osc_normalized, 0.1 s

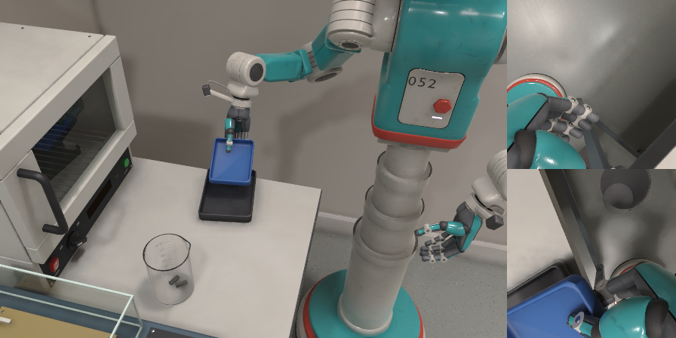R 146 -358 60, 86 11 -49, -46 -26 -85, 0, tips 10 24 82, 14 34 83, 3 33 82, -7 32 80, -19 32 72. L 329 12 93, 23 -90 -36, -9 -39 92, 39, tips 10 -6 82, 14 -56 83, 3 -56 83, -8 -56 80, -18 -57 72. Camera 845 -122 671, -72 -19 -67, -25 97 -1

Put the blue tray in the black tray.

[0.000, -0.004, -0.018, 0.008, 0.002, -0.001, 1.00, 0.000, 0.000, 0.000, 0.000, 0.000, 0.000, 0.000, 0.000, 0.000, 0.000, 0.000, 0.000, 0.000, 0.000, 0.000, 0.000, 0.000, 0.000, 0.000, 0.000, 0.000, -0.25, 0.000, 0.000, 0.000, 0.000, 0.000, 0.000, 0.000, 0.000, 0.000, 0.000, 0.000, 0.000, 0.000, 0.000, 0.000]
